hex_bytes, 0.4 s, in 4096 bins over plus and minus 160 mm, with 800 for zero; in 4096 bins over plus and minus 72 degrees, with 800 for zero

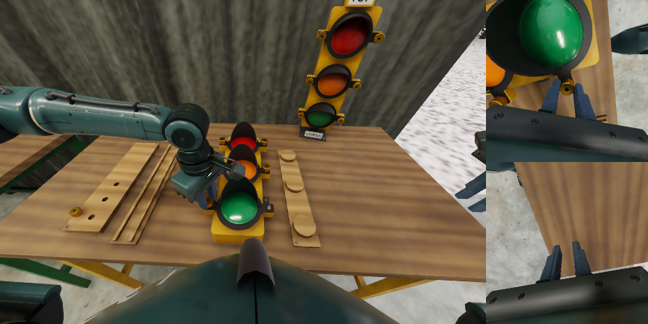R 462 284 184, 0 100 0, 6 0 100, 20. L -88 353 231, 0 100 -1, -53 -1 -85, 24. Base. Head 3 44. Camera 1308, 0 69 72, 100 0 0

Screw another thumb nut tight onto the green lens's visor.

800800800800800800D267F88048217FD7F7BE4FFF800800800800800
